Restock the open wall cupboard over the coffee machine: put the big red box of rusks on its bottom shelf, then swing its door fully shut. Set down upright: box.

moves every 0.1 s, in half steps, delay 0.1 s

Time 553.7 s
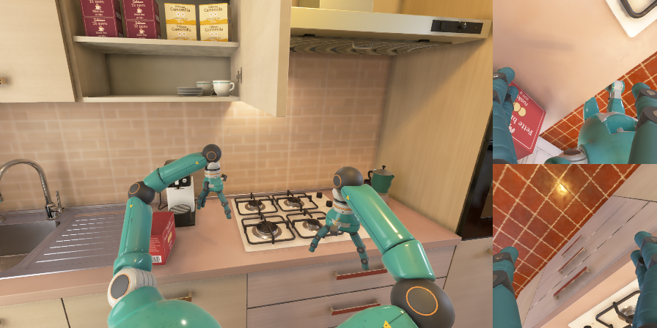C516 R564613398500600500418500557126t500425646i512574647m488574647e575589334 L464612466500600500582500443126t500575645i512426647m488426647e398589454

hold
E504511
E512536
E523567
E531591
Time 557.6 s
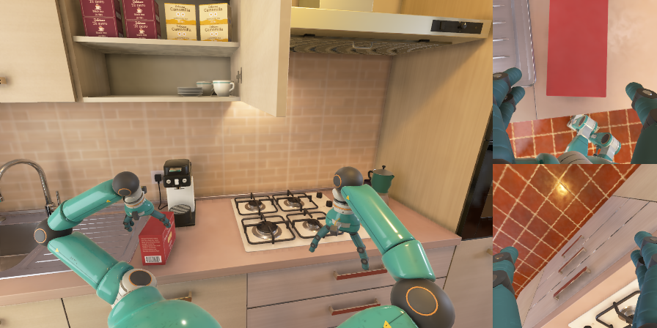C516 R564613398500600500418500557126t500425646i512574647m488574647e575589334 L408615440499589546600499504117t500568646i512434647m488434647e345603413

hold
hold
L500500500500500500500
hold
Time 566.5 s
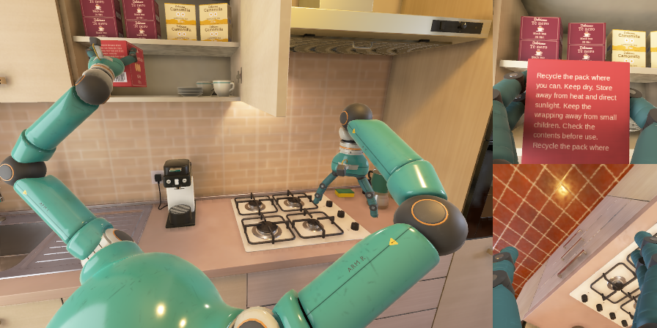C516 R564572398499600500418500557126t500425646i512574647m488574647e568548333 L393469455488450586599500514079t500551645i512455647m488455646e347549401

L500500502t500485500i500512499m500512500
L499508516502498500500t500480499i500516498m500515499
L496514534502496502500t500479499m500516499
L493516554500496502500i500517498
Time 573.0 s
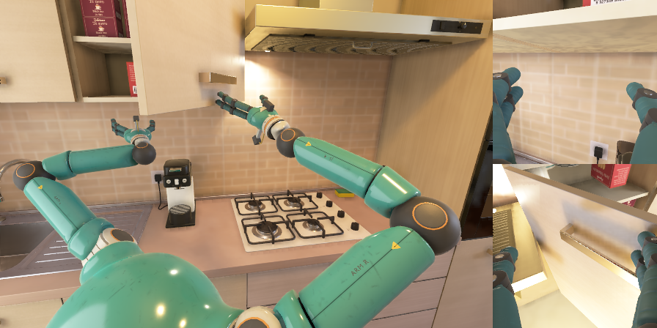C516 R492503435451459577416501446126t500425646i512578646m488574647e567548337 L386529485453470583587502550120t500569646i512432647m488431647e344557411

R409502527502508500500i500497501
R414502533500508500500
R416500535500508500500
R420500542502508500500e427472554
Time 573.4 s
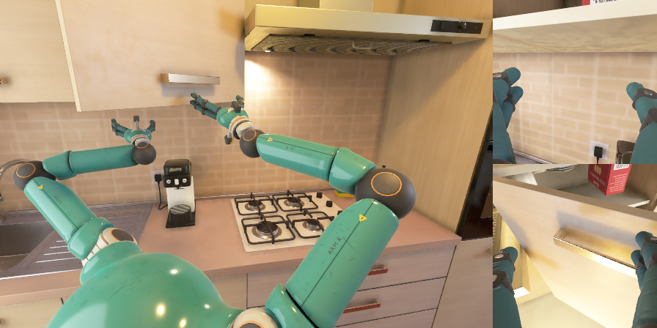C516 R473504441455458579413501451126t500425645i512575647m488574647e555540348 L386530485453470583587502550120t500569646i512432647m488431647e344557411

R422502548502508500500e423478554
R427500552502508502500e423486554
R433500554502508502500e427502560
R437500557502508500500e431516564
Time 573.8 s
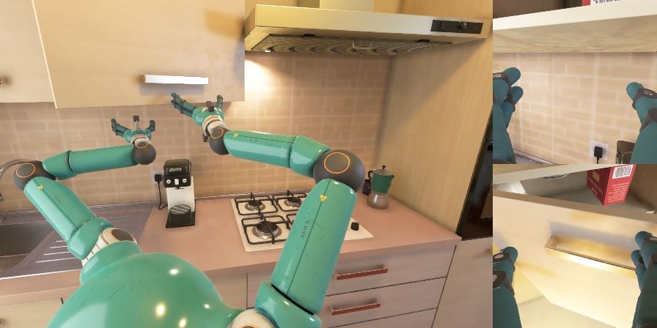C516 R456504451460457581410502457126t500425645i512574647m488574647e538535360 L386529485453470583587502550120t500569646i512432647m488431647e344557411

R445504561502506500500e431518556
R451502561502506500500e430516546
R457500558502506500500e430514538
R461500558502506500500
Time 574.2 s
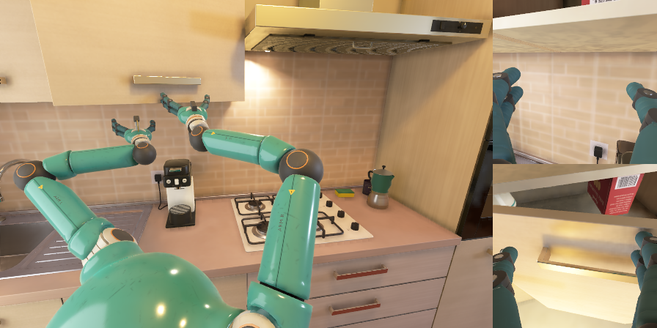C516 R444504464464455582408502461126t500425645i512574647m488574647e523539372 L386530485453470583587502550120t500569646i512432647m488431647e344557411

R467500556502506500500
R475502549500506502500
R480502545500506502500
R484500539
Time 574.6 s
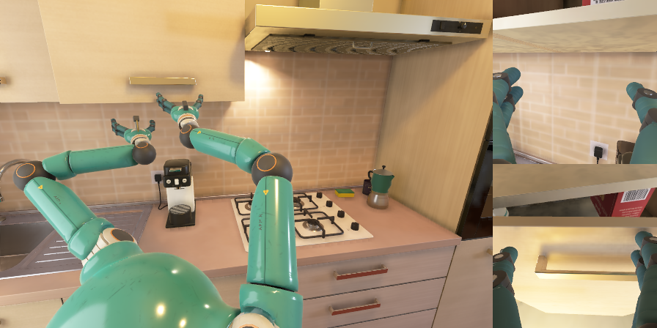C516 R436504476468455583406502466126t500425645i512574647m488574647e509543378 L386529485453470583587502550120t500569646i512432647m488431647e344557410

R488500535502502500500
R490500533502502500500
R491502528500504500500
R493500524
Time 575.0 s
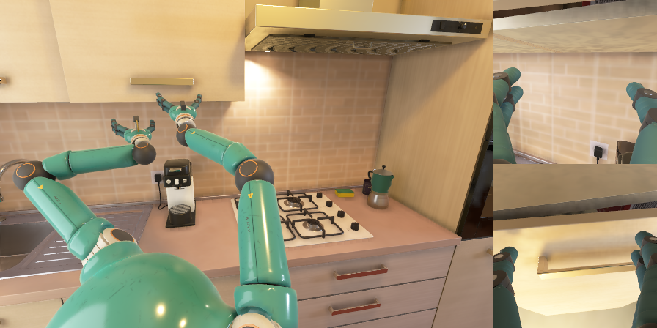C516 R433504485470454583405502468126t500425645i512574647m488574647e500548382 L386529485453470583587502550120t500569646i512432647m488431647e344557410

R493500520500502500500
R497500518500502500500
R497500516502502500500
R497500514502502500500
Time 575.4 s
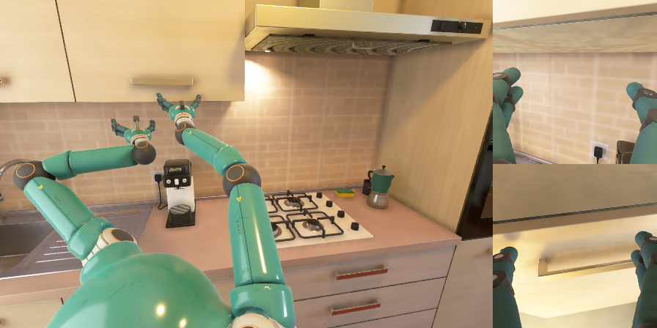C516 R432504489472454584405503470126t500425645i512574647m488574647e493551384 L386529485453470583587502550120t500569646i512432647m488431647e344557410

R497502510500502500500
R500502508
hold
hold
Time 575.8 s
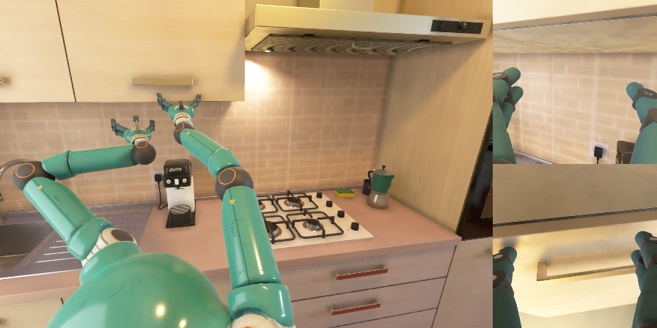C516 R432503491473453584404503472126t500424645i512574647m488574647e489553384 L386529485453470583587501550120t500569646i512432647m488431647e344557410

R504504502t500502501
R506508494
R509514483
R510520469e552476493
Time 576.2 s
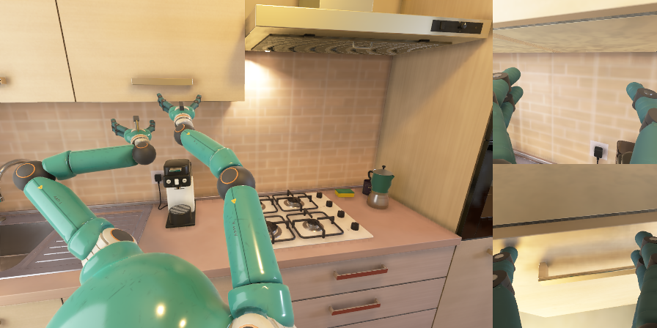C516 R432504491473453584404503472126t500425646i512574647m488574647e491552384 L386530486453470583587502550120t500569646i512432647m488431647e344557410

R512526459t500499500
R514530453
R516532455
R516528459
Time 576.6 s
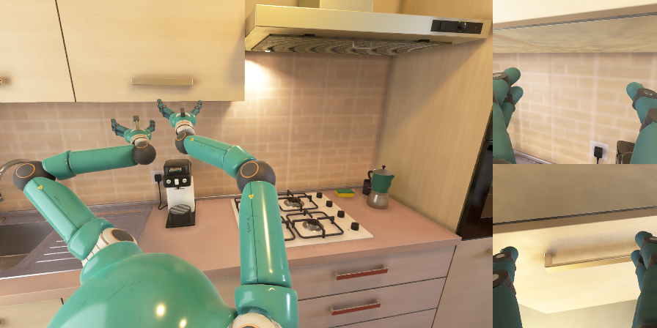C516 R435510482473453584404503471126t500425646i512574647m488574647e503547382 L386529485453470583587502550120t500569646i512432647m488431647e344557410

R510522467
R505514478
R501508490
hold
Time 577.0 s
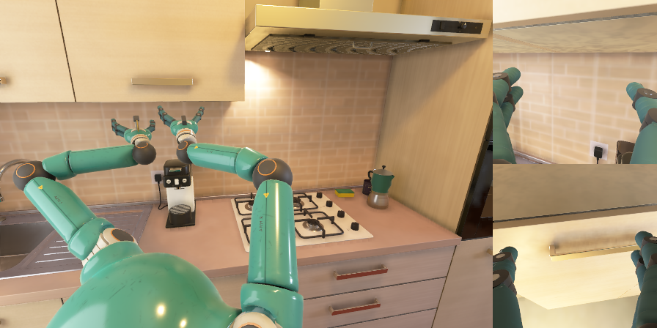C516 R437515475473453584404503471126t500424646i512574647m488574647e512546381 L386529485453470583587502550120t500569646i512432647m488431647e344557410

hold
hold
R500500500
hold
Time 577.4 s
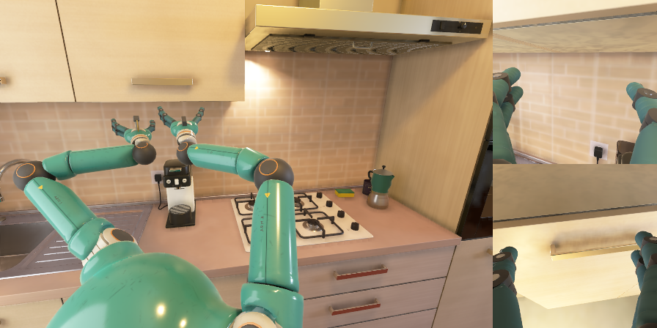C516 R437515475473453584404503471126t500424646i512574647m488574647e512546381 L386529485453470583587502550120t500569646i512432647m488431647e344557410

hold
hold
hold
hold
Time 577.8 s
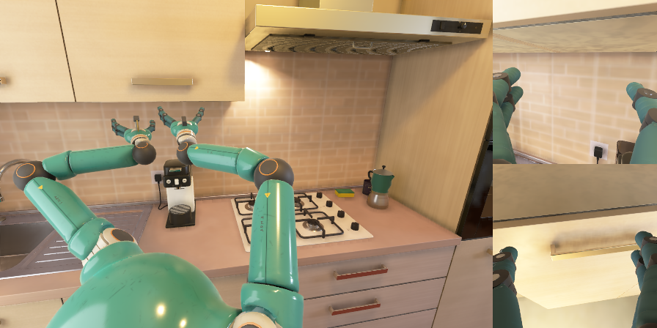C516 R437515475473453584404503471126t500424646i512574647m488574647e512546381 L386529485453470583587502550120t500569646i512432647m488431647e344557410

done
